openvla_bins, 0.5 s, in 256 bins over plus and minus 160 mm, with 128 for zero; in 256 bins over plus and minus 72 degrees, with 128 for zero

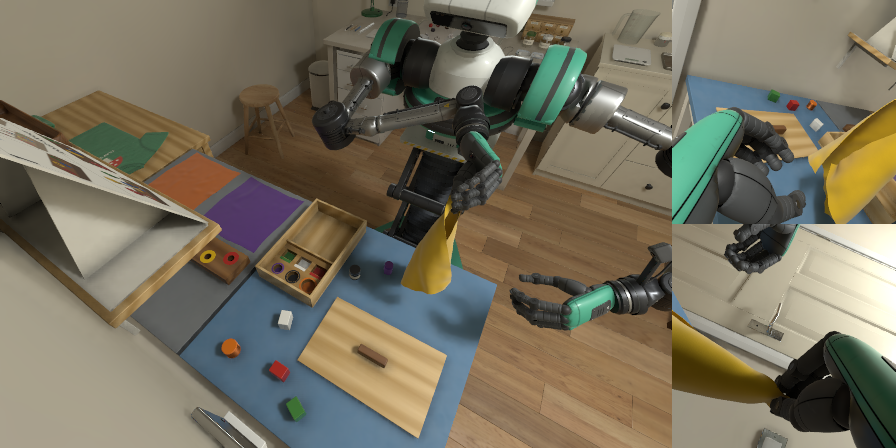R 221 -38 565, -68 72 -14, 69 56 -46, 0, tips 14 43 125, 22 53 126, 3 52 126, -13 47 122, -28 48 110. L 370 125 602, -68 -22 70, 66 -59 47, 29, tips 15 -25 124, 21 -69 125, 4 -69 125, -13 -69 122, -27 -71 109. Base. Camera 1534, -3 -64 -77

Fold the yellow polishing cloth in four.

126 128 126 128 142 145 0 128 128 128 128 128 128 128 128 128 128 128 128 128 128 128 128 128 128 128 128 128 77 128 128 128 128 128 128 128 128 128 128 128 128 128 128 128 128 128 128
